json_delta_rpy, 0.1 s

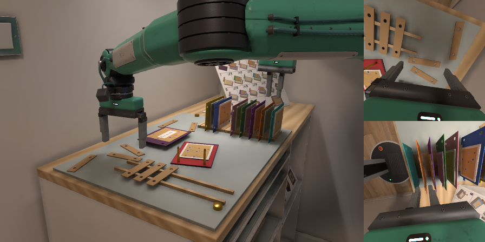R 430 -5 145, 2 0 -100, 99 10 2, 22. L 668 455 59, -1 1 -100, 97 23 0, 110. Base. Camera 94 936 335, 59 -76 -29, -79 -61 0

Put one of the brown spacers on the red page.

{"right": {"position": {"x": 0.0, "y": 0.1, "z": -6.8}}, "left": {"position": {"x": 0.0, "y": 0.1, "z": -6.6}}}
